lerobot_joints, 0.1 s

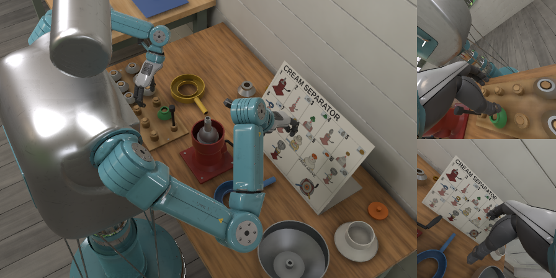R joints 45 36 -32 125 32 -103 45, 480 -207 290, 0 0 -100, 100 0 0, 96, tips 15 -12 123, 21 106 124, 4 106 125. L joints 50 59 -70 102 100 -87 -111, 303 280 114, -1 -2 -100, 83 55 -2, 63, tips 16 -8 125, 22 -86 126, 4 -86 125. Torso joints 343. Base. Camera -68 -804 1333, 30 53 -80, 86 -51 -1
{"right_j1.pos": 44.6, "right_j2.pos": 36.5, "right_j3.pos": -32.3, "right_j4.pos": 124.5, "right_j5.pos": 32.2, "right_j6.pos": -102.5, "right_j7.pos": 45.1, "right_grip.pos": 100, "right_thumb_x.pos": 15.0, "right_thumb_y.pos": -12.0, "right_thumb_z.pos": 123.1, "right_index_x.pos": 21.2, "right_index_y.pos": 105.6, "right_index_z.pos": 124.3, "right_middle_x.pos": 4.0, "right_middle_y.pos": 106.3, "right_middle_z.pos": 125.3, "left_j1.pos": 49.7, "left_j2.pos": 59.3, "left_j3.pos": -69.9, "left_j4.pos": 101.8, "left_j5.pos": 100.5, "left_j6.pos": -86.6, "left_j7.pos": -110.8, "left_grip.pos": 66, "left_thumb_x.pos": 15.6, "left_thumb_y.pos": -7.9, "left_thumb_z.pos": 124.9, "left_index_x.pos": 21.6, "left_index_y.pos": -86.2, "left_index_z.pos": 125.5, "left_middle_x.pos": 4.1, "left_middle_y.pos": -86.3, "left_middle_z.pos": 125.5, "t1.pos": 342.6, "forward.pos": 0.0, "left.pos": 0.0, "turn_left.pos": 0.0}

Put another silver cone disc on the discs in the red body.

{"right_j1.pos": 44.7, "right_j2.pos": 36.4, "right_j3.pos": -32.3, "right_j4.pos": 124.5, "right_j5.pos": 32.2, "right_j6.pos": -102.6, "right_j7.pos": 45.1, "right_grip.pos": 100, "right_thumb_x.pos": 15.0, "right_thumb_y.pos": -12.0, "right_thumb_z.pos": 123.1, "right_index_x.pos": 21.2, "right_index_y.pos": 105.6, "right_index_z.pos": 124.3, "right_middle_x.pos": 4.0, "right_middle_y.pos": 106.3, "right_middle_z.pos": 125.3, "left_j1.pos": 48.4, "left_j2.pos": 63.8, "left_j3.pos": -72.7, "left_j4.pos": 98.4, "left_j5.pos": 100.3, "left_j6.pos": -85.5, "left_j7.pos": -120.4, "left_grip.pos": 66, "left_thumb_x.pos": 15.6, "left_thumb_y.pos": -7.9, "left_thumb_z.pos": 124.9, "left_index_x.pos": 21.5, "left_index_y.pos": -86.4, "left_index_z.pos": 125.5, "left_middle_x.pos": 4.2, "left_middle_y.pos": -86.5, "left_middle_z.pos": 125.5, "t1.pos": 342.2, "forward.pos": 0.0, "left.pos": 0.0, "turn_left.pos": 0.0}
